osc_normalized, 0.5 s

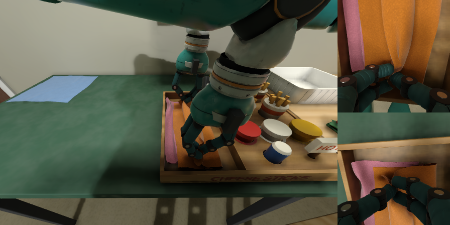R 535 -55 53, 0 9 -100, 0 -100 -9, 0, tips 0 -5 143, 12 5 146, -12 6 145. L 335 -69 52, 0 9 -100, 1 -100 -9, 0, tips 0 4 142, 12 -8 145, -12 -7 144. Base. Head 0 40. Camera 193 0 273, 76 0 -64, 0 -100 0

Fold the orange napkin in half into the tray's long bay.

[0.001, -0.023, -0.046, -0.048, -0.010, 0.000, 1.00, 0.000, 0.000, 0.000, 0.000, 0.000, 0.000, 0.000, 0.000, 0.000, 0.002, -0.033, -0.045, -0.044, 0.000, 0.001, 1.00, 0.000, 0.000, 0.000, 0.000, 0.000, 0.000, 0.000, 0.000, 0.000, 0.000, 0.000, 0.000, 0.000, 0.000]
